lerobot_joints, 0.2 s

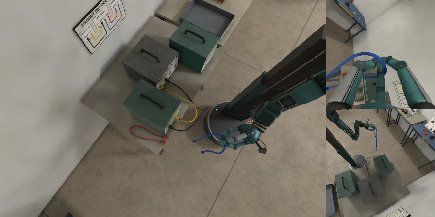R joints 42 24 140 29 -100 62, 484 -309 1360, 67 -74 -11, -61 -62 50, 0, tips 0 -6 153, 6 3 152, -5 3 151. Torso joints 839. Base. Camera 642 -511 2102, -25 -14 -96, -40 91 -3
{"j1.pos": 41.5, "j2.pos": 24.3, "j3.pos": 140.5, "j4.pos": 28.8, "j5.pos": -100.4, "j6.pos": 62.0, "grip.pos": 0, "thumb_x.pos": 0.0, "thumb_y.pos": -5.6, "thumb_z.pos": 152.6, "index_x.pos": 5.6, "index_y.pos": 3.2, "index_z.pos": 152.4, "middle_x.pos": -5.4, "middle_y.pos": 3.1, "middle_z.pos": 151.0, "t1.pos": 838.6, "forward.pos": 0.0, "left.pos": 0.0, "turn_left.pos": 0.0}

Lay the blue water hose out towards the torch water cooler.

{"j1.pos": 41.5, "j2.pos": 24.2, "j3.pos": 140.7, "j4.pos": 28.8, "j5.pos": -100.4, "j6.pos": 62.0, "grip.pos": 29, "thumb_x.pos": 0.0, "thumb_y.pos": 24.6, "thumb_z.pos": 130.9, "index_x.pos": -29.7, "index_y.pos": -16.3, "index_z.pos": 119.1, "middle_x.pos": 26.1, "middle_y.pos": -15.0, "middle_z.pos": 121.3, "t1.pos": 838.6, "forward.pos": -15.2, "left.pos": 0.8, "turn_left.pos": -7.0}
